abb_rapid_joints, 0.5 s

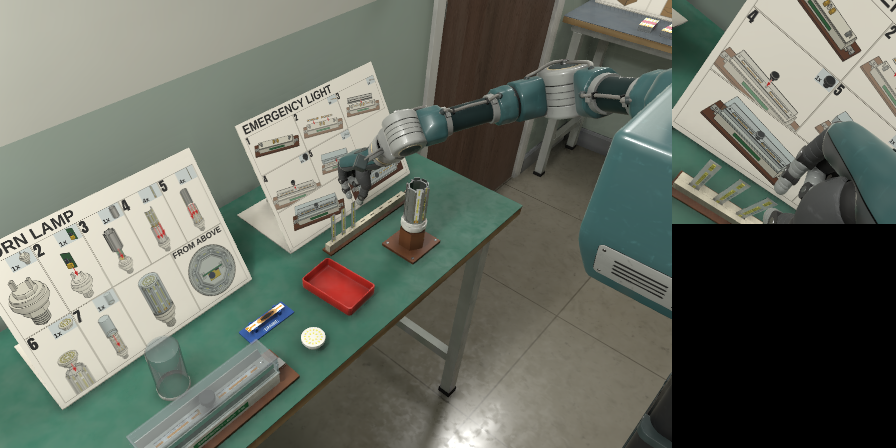R joints 64 32 -85 90 34 -63 69, 617 -49 113, 0 1 -100, 100 2 0, 5, tips 14 32 125, 15 61 125, 7 43 74, -10 40 66, -21 39 60. Torso joints 796. Base. Camera -29 674 874, 53 -54 -66, -72 -70 0
MoveAbsJ [64.0,31.6,-85.1,89.6,33.5,-63.3,68.7], vmax, fine, tool0;
g_MoveTo 5.0;
Set_thumb [14.5,32.2,124.7];
Set_index [15.5,61.1,125.3];
Set_middle [6.7,43.4,74.0];
Set_ring [-9.7,40.4,66.0];
Set_little [-21.0,38.8,59.6];
Set_torso [796.4];
Set_base [0.0,0.0,0.0];

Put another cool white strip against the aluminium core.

MoveAbsJ [62.2,30.5,-85.3,87.5,31.4,-62.6,70.0], vmax, fine, tool0;
g_MoveTo 4.8;
Set_thumb [14.5,32.4,124.7];
Set_index [15.4,61.7,125.3];
Set_middle [6.6,43.4,74.1];
Set_ring [-9.8,40.1,65.4];
Set_little [-20.7,38.7,59.6];
Set_base [-0.1,0.0,0.0];
